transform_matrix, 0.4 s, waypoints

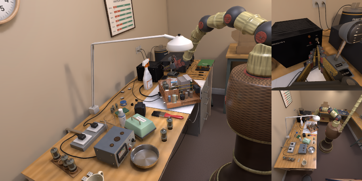R 748 -608 96, 79 -42 -45, -47 -88 1, 4. Base. Camera 232 1075 764, 42 -79 -44, -91 -40 -14
matrix: 0.395 -0.472 0.788 0.748 -0.205 -0.882 -0.425 -0.608 0.895 0.006 -0.445 0.096; gripper: 0.004
base: 0.000 0.000 0.000

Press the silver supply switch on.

matrix: 0.387 -0.479 0.788 0.750 -0.205 -0.878 -0.433 -0.611 0.899 0.006 -0.438 0.112; gripper: 0.007
